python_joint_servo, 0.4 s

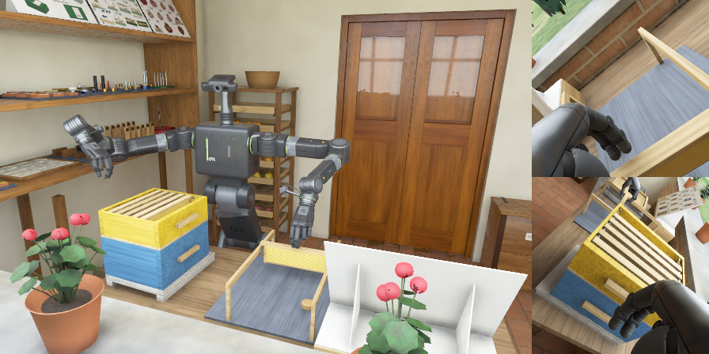R joints 75 51 -41 74 104 -105 -57, 477 -328 361, 0 0 -100, 9 100 0, 27, tips 15 25 124, 24 68 126, 6 68 126, -10 40 66, -21 39 60. L joints 77 92 -92 106 71 -37 24, 421 482 172, 5 0 -100, -100 0 -5, 27, tips 15 -26 124, 23 -68 126, 6 -68 125, -10 -41 66, -22 -40 59. Torso joints 382. Base. Camera 1663 798 785, -91 -32 -27, -34 94 1
right.servo_j([1.311, 0.896, -0.716, 1.292, 1.822, -1.839, -0.999])
right.gripper.move(0.027)
right.move_thumb(0.015, 0.025, 0.124)
right.move_index(0.024, 0.068, 0.126)
right.move_middle(0.006, 0.068, 0.126)
right.move_ring(-0.010, 0.040, 0.066)
right.move_little(-0.021, 0.039, 0.060)
left.servo_j([1.345, 1.606, -1.610, 1.854, 1.233, -0.649, 0.412])
left.gripper.move(0.027)
left.move_thumb(0.015, -0.026, 0.124)
left.move_index(0.023, -0.068, 0.126)
left.move_middle(0.006, -0.068, 0.125)
left.move_ring(-0.010, -0.041, 0.066)
left.move_little(-0.022, -0.040, 0.059)
torso.move(0.382)
base.move(0.000, 0.000, 0.000)

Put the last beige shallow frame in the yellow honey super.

right.move_ring(-0.010, 0.040, 0.065)
left.servo_j([1.343, 1.600, -1.612, 1.855, 1.221, -0.647, 0.425])
left.move_thumb(0.015, -0.026, 0.125)
left.move_index(0.023, -0.067, 0.126)
left.move_middle(0.007, -0.068, 0.125)
left.move_ring(-0.010, -0.041, 0.065)
left.move_little(-0.021, -0.040, 0.059)
